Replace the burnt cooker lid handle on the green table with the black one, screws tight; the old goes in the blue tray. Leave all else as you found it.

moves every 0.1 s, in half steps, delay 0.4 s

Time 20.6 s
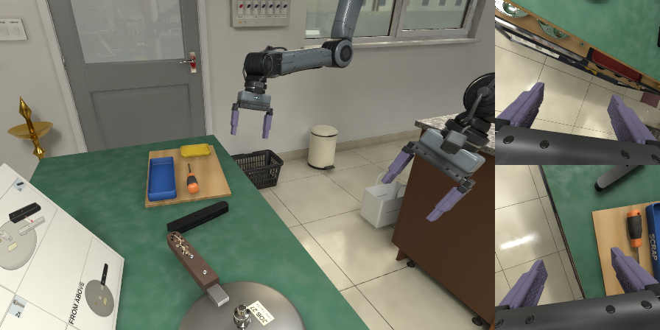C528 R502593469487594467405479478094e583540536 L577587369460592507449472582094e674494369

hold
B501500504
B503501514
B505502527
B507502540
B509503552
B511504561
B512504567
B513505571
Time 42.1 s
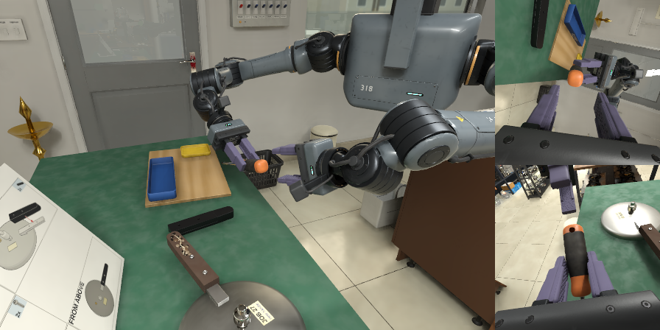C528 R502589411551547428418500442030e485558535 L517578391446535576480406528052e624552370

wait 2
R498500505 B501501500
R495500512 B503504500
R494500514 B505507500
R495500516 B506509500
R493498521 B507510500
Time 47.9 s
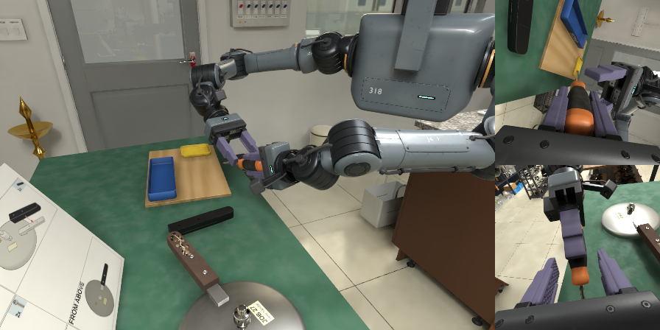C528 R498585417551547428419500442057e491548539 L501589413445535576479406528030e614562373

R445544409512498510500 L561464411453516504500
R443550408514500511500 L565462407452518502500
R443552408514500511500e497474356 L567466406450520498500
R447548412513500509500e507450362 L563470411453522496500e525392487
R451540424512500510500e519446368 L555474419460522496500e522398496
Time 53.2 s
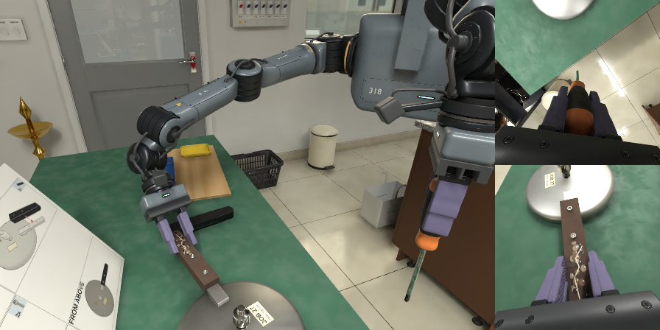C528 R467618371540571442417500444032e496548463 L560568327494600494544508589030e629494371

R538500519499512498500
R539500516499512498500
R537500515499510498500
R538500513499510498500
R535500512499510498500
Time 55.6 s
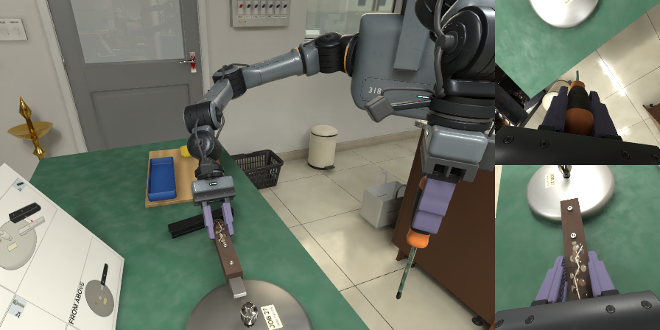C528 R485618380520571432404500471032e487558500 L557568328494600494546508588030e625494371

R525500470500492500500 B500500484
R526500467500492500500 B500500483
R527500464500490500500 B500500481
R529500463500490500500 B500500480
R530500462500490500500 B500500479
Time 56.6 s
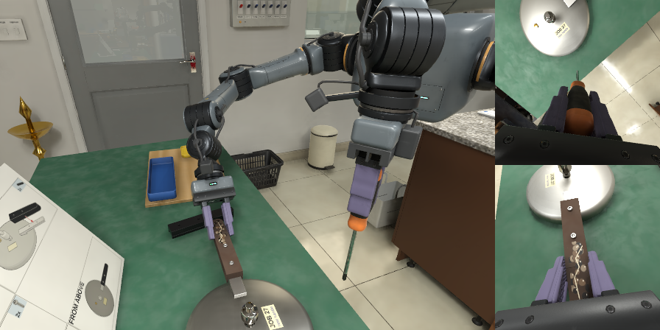C528 R485618380520571432404500471032e493559498 L538568338494600495558508581030e611494372

R534500456499490498500 B500500476
R534500456499490498500 B500500476
R534500456500490500500 B500500476
R533500459500492500500 B500500477
R533500459499492498500 B500501477
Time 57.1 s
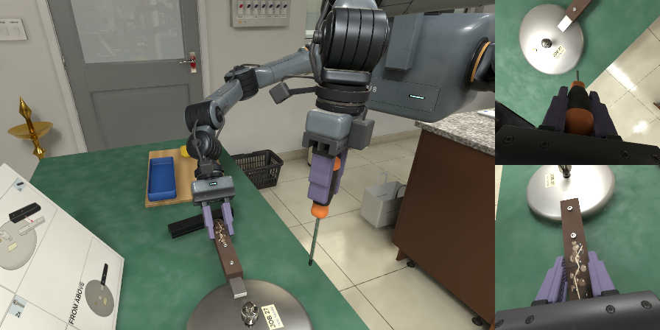C528 R485618380520571433404500471032e498558496 L526568347493600495564508576030e602494374

R530500458499490498500 B500501477
R532500457500490500500 B500500477
R533500459500492500500 B500500478
R530500461500492500500 B500500478
R528500462499492498500 B500500479
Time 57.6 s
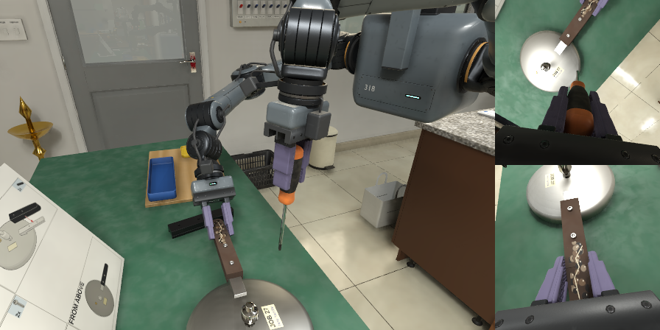C528 R485618380521571432404500471032e504556493 L514568356493600496571508570030e592494376

R527500464500494500500 B500500480
R526500467500494500500 B500500481
R524500468499494498500 B500500482
R522500469499494498500 B500500483
R520500472500496500500 B500500484
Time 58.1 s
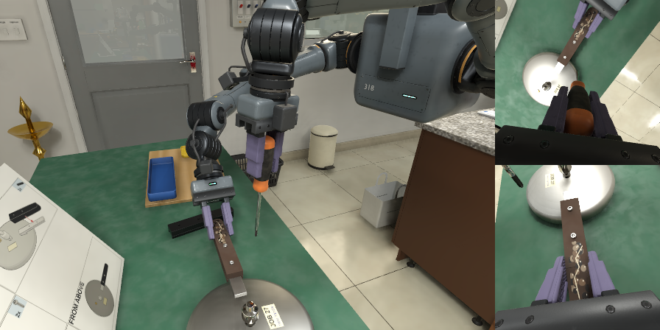C528 R485618380521571433405500470032e511554490 L504568366493600496577508563030e584494379

R519500475500496500500 B500500486
R515500477499496498500 B500500487
R514500479500496500500 B500500488
R512500483500498500500 B500500490
R509500487500498500500 B500500492
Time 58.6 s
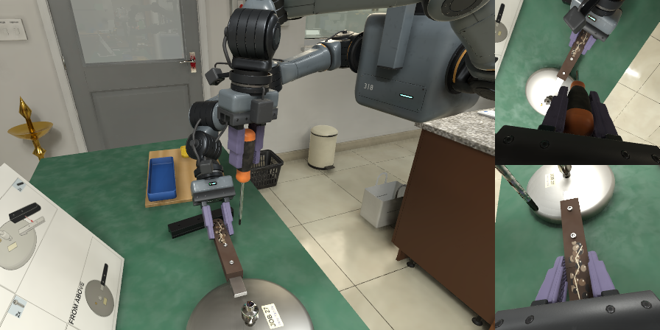C528 R485618380520571433404500471032e517552486 L497568374492600497581508558030e577494382

R507500487 B500500493
R506500490500498500500 B500500494
R504500494 B500500496
R501500497 B500500498
hold
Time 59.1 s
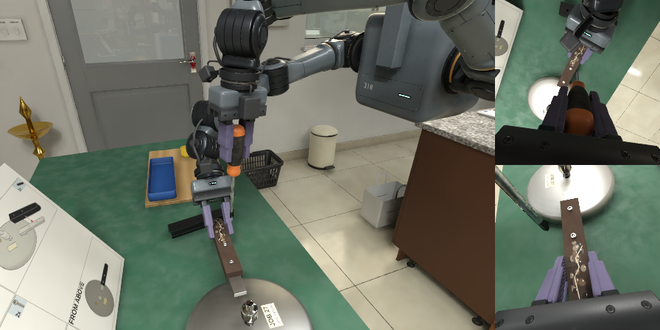C528 R485618381520571432404500471032e521551483 L493568379492600497583508555030e574494383

hold
R500500500500500500500 L496504493
L495510485502498499500
R501500497 L492518475501494497500
L490522467501494497500
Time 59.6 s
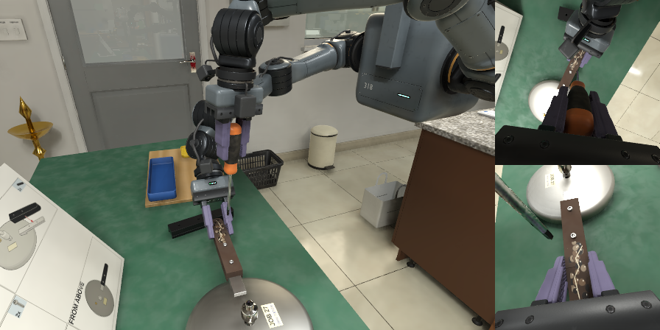C528 R485618381521571432404500471032e522551482 L492568381492600497584508554030e573494384

R503500496 L491520469501494497500
L492516475
L496508487499498498500
hold
L500500500
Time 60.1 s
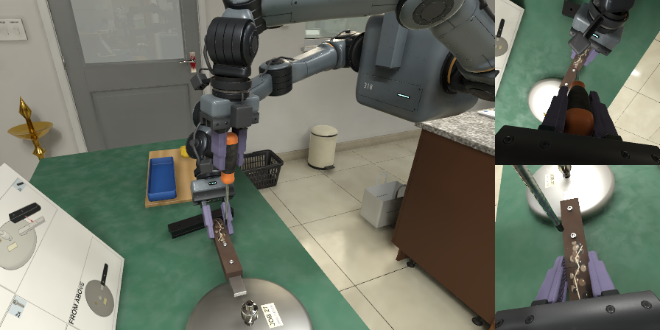C528 R485618381521571433404500471032e523551481 L490572374494600498582506557030e569500386

L500500500
hold
L500506500
L501520502
L501526502
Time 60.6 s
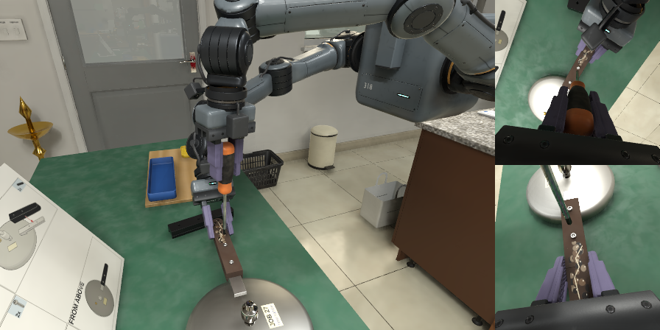C528 R485618380520571433404500471032e523551481 L489574372495600498581505558030e568501387

L500522500
L499520498
L499520498
L500514500503476501500
L498508501504432503500
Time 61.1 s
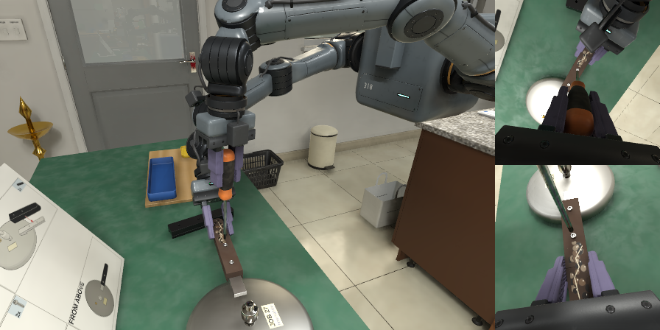C528 R485618380520571432404500471032e523551481 L489579372495600498581505558030e568503385

L497508499506402504500
L499508498506392504500e496516493
L499506498506390504500e503506492
L500508500506390504500e503502492
L500508500506392504500e501502493
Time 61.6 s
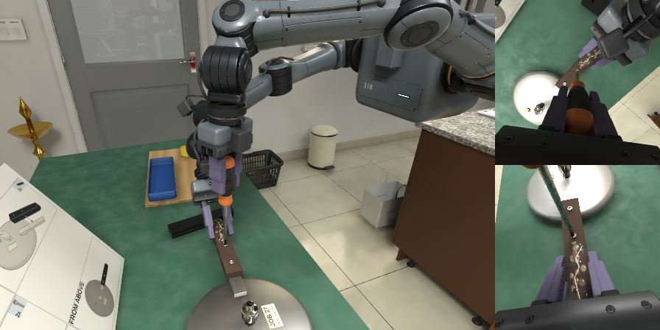C528 R485618380521571432404500471032e523551482 L489581372496600498548504588030e566507384

L500506500505392502500e504504494
L499506498505392502500e501504497
L500506500506390504500e501502493
L500506500504392503500e504500494
L500506500505392502500e503500496
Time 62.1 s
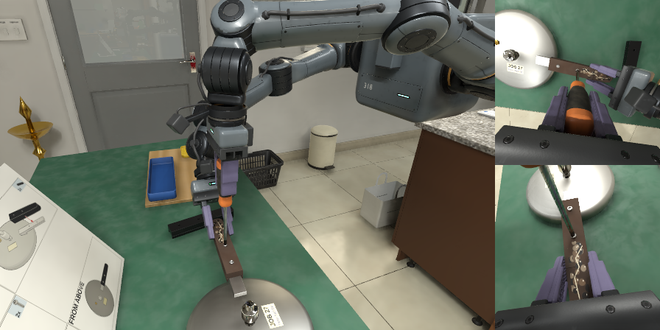C528 R485618380520571433404500471032e523551481 L489581372496600498448499585030e567508384

L500506500506390504500e503502492
L500506500504392504500e502504490
L500506500505392502500e504502494
L500506500506390504500e502498495
L500506500505392502500e504500496
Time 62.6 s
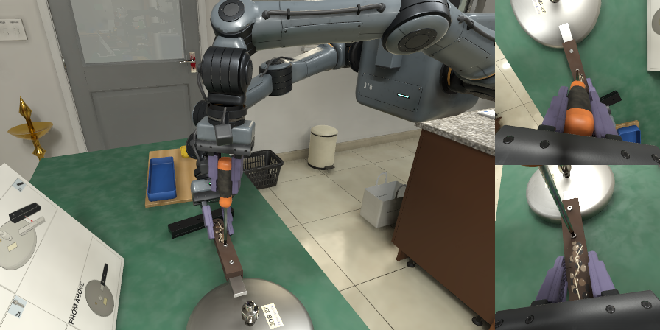C528 R485618380520571433404500471032e523551481 L489581372496600498400495497030e567507383

L500506500505392502500e503502496
L501506502505390502500e504504494
L501506502505392502500e504502494
L501506502506392504500e503500492
L501506502506392504500e501502493
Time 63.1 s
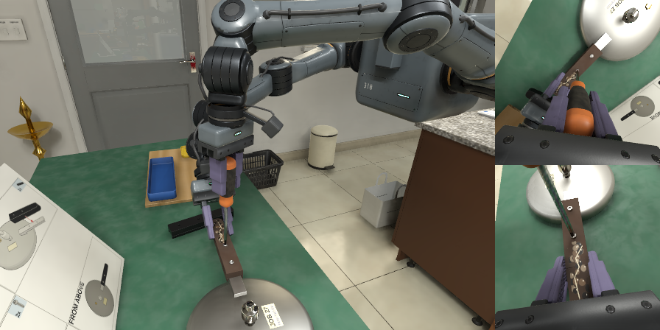C528 R485618380520571433404500471032e523550481 L489581372496600498452496412030e567507383

L500506500506392504500
L500506500506392504500e496510496
L500506500505416502500
L500506500503460501500
hold
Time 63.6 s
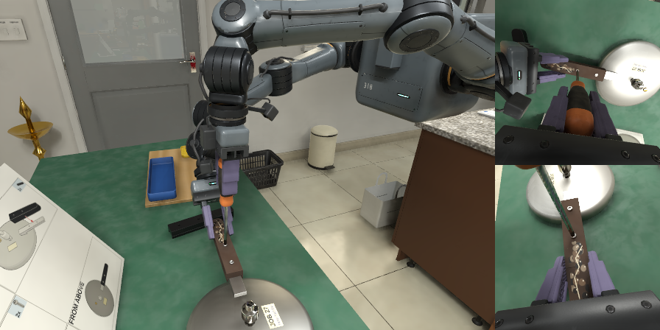C528 R485618380520571433404500471032e523550481 L489581372495600498551501414030e567508382

hold
L500498500500506500500
L502490499500520500500
L502488499497556499500e510476502
L501494497496590500500
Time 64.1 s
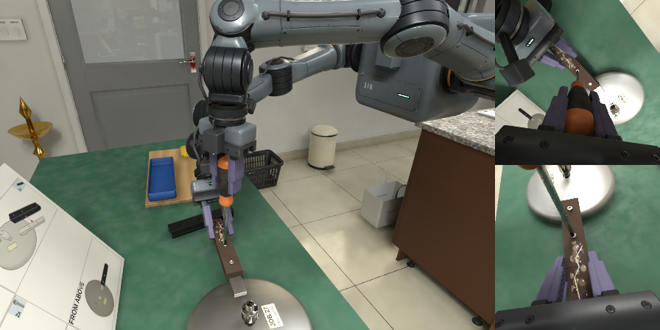C528 R485618380520571433404500471032e523550481 L489581372495600498580503440030e566509383

L501498497495604498500
L501498497495604498500
L500498500495606498500
L501500497495606498500e502492504
L499500498495606498500e498502501
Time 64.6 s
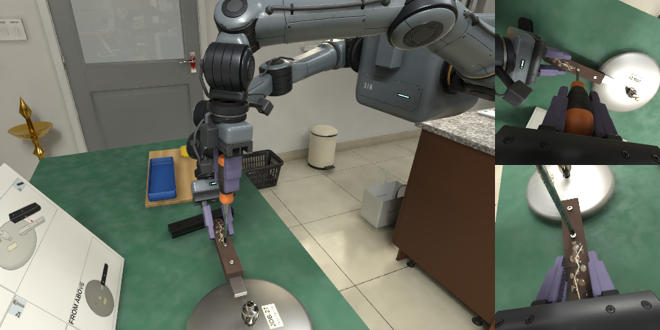C528 R485618380520571433404500471032e523551481 L490580372495600498531500405030e568504383

L499500498495606498500e498502501
L499498498495606498500e498502501
L499500498495606498500
L499500498495606498500e499498503
L500500500495606498500e498504501
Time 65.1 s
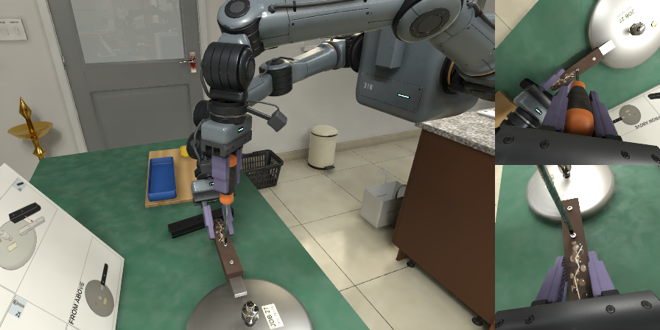C528 R485618380520571433404500471032e523551481 L490580372495600499434496425030e569502384

L498500501495606498500e498504501
L498498501495606498500e499500503
L498498501495608498500e500502500
L500500500495606498500e499504498
L499500498495606498500e500502500
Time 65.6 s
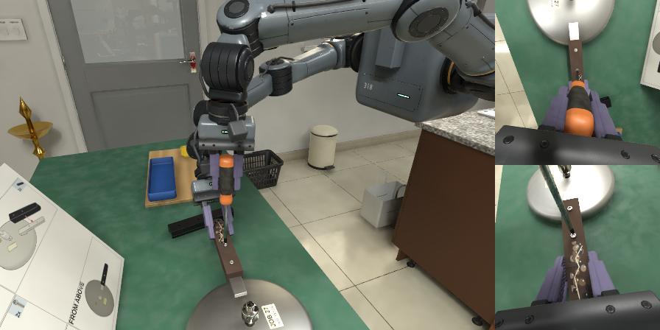C528 R485618380520571433404500471032e523551481 L489580371495600498402496517030e569502384

L498498501495606498500e501498502
L498498501495606498500e501496502
L498500501495608498500e502498499
L501500502496606497500e502500499
L503500501496606497500e503502496
